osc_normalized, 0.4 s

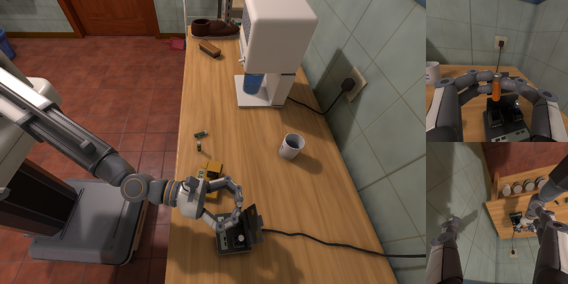R 438 -253 338, 34 -7 -94, 9 99 -4, 126, tips 0 -75 146, 12 74 147, -12 74 147. L 805 -120 135, 99 -12 -3, -11 -99 6, 9, tips 0 13 128, 12 -13 130, -12 -13 130. Camera 738 -251 589, -2 56 -83, 100 6 2

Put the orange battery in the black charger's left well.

[0.000, 0.000, 0.000, 0.000, 0.000, 0.000, -1.00, 0.000, 0.000, 0.000, 0.000, 0.000, 0.000, 0.000, 0.000, 0.000, 0.009, -0.044, -0.197, 0.064, -0.036, -0.070, 1.00, 0.000, 0.000, 0.000, 0.000, 0.000, 0.000, 0.000, 0.000, 0.000]
